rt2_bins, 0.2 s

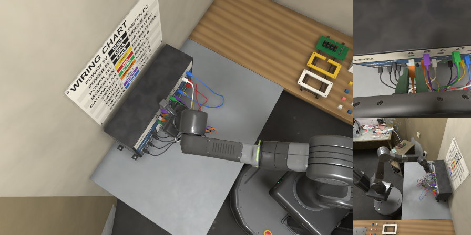R 672 284 959, 49 13 -86, 26 -97 0, 12. Base. Camera 436 434 1878, 23 -20 -95, -68 -73 -1

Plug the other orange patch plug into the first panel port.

0 133 128 128 127 127 130 255 128 128 128
